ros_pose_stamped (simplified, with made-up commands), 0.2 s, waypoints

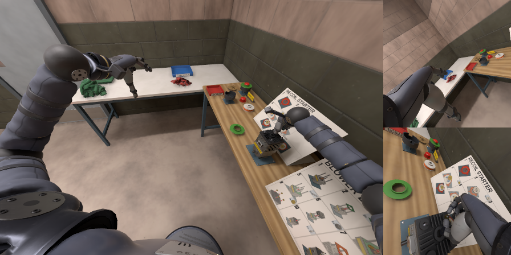R 707 -291 1030, 0 -1 -100, 95 -30 0, 6, tips 17 31 107, 18 62 108, 6 43 74, -10 40 66, -21 39 59. L 518 330 1326, 47 -4 -88, -88 8 -47, 96, tips 15 13 123, 24 -106 124, 6 -106 126, -10 -40 66, -22 -39 60. Base. Camera 127 22 1555, 66 19 -72, 27 -96 0
right_pose: {position: {x: 0.7066, y: -0.2907, z: 1.0296}, orientation: {x: 0.806, y: 0.592, z: -0.002, w: 0.002}}
right_gripper: {position: 0.0061}
right_thumb: {thumb_x: 0.0174, thumb_y: 0.0314, thumb_z: 0.1066}
right_index: {index_x: 0.0179, index_y: 0.0619, index_z: 0.1076}
right_middle: {middle_x: 0.0063, middle_y: 0.0431, middle_z: 0.0737}
right_ring: {ring_x: -0.0099, ring_y: 0.0401, ring_z: 0.0661}
right_little: {little_x: -0.0211, little_y: 0.0392, little_z: 0.0591}
left_pose: {position: {x: 0.5179, y: 0.3295, z: 1.3255}, orientation: {x: -0.655, y: 0.716, z: -0.179, w: 0.161}}
left_gripper: {position: 0.0960}
left_thumb: {thumb_x: 0.0148, thumb_y: 0.0127, thumb_z: 0.1228}
left_index: {index_x: 0.0239, index_y: -0.1060, index_z: 0.1242}
left_middle: {middle_x: 0.0064, middle_y: -0.1059, middle_z: 0.1257}
left_ring: {ring_x: -0.0098, ring_y: -0.0402, ring_z: 0.0660}
left_little: {little_x: -0.0215, little_y: -0.0390, little_z: 0.0595}
base: {forward: 0.0000, left: 0.0000, turn_left: 0.000}

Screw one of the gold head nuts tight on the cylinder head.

right_pose: {position: {x: 0.7082, y: -0.2915, z: 1.0297}, orientation: {x: 0.772, y: 0.636, z: -0.001, w: 0.000}}
right_gripper: {position: 0.0060}
right_thumb: {thumb_x: 0.0168, thumb_y: 0.0318, thumb_z: 0.1066}
right_index: {index_x: 0.0184, index_y: 0.0610, index_z: 0.1078}
right_middle: {middle_x: 0.0062, middle_y: 0.0432, middle_z: 0.0738}
right_ring: {ring_x: -0.0099, ring_y: 0.0401, ring_z: 0.0658}
right_little: {little_x: -0.0212, little_y: 0.0392, little_z: 0.0590}
left_pose: {position: {x: 0.5181, y: 0.3297, z: 1.3255}, orientation: {x: -0.655, y: 0.716, z: -0.179, w: 0.161}}
left_thumb: {thumb_x: 0.0148, thumb_y: 0.0128, thumb_z: 0.1231}
left_index: {index_x: 0.0238, index_y: -0.1063, index_z: 0.1242}
left_middle: {middle_x: 0.0064, middle_y: -0.1057, middle_z: 0.1256}
left_ring: {ring_x: -0.0098, ring_y: -0.0403, ring_z: 0.0654}
left_little: {little_x: -0.0206, little_y: -0.0391, little_z: 0.0591}
